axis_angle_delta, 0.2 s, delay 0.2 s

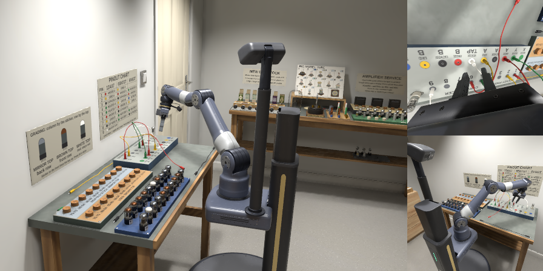R 546 -324 147, 9 32 -94, -33 90 27, 30. Base. Camera -168 1675 767, 21 -93 -29, -97 -23 3

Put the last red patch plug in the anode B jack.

position: -5.6 5.8 -0.9; rotation: -0.11 0.84 -0.53 18.1
